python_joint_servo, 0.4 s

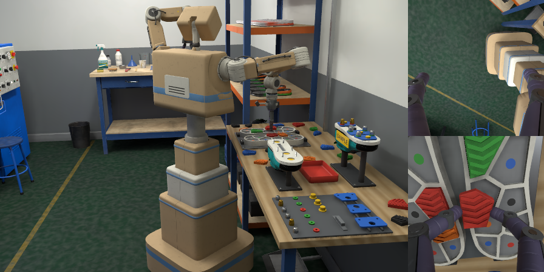R joints 105 40 -116 128 -70 -2 135, 304 -266 69, 0 0 -100, 76 65 0, 36, tips 0 -26 146, 0 26 146. L joints -3 147 30 108 -82 59 -139, 286 373 384, 0 0 -100, 0 -100 0, 126, tips 0 75 146, 0 -74 147. Torso joints 486. Base. Camera -1323 -1494 649, 65 70 -30, 73 -68 -2
right.servo_j([1.837, 0.705, -2.025, 2.233, -1.228, -0.037, 2.350])
right.gripper.move(0.036)
right.move_thumb(0.000, -0.026, 0.146)
right.move_index(0.000, 0.026, 0.146)
left.servo_j([-0.059, 2.560, 0.524, 1.888, -1.438, 1.022, -2.421])
left.gripper.move(0.126)
left.move_thumb(0.000, 0.075, 0.146)
left.move_index(0.000, -0.074, 0.147)
torso.move(0.486)
base.move(0.000, 0.000, 0.000)

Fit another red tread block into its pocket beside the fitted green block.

right.servo_j([1.789, 0.645, -2.019, 2.196, -1.210, -0.071, 2.390])
right.gripper.move(0.021)
right.move_thumb(0.000, -0.019, 0.143)
right.move_index(0.000, 0.013, 0.143)
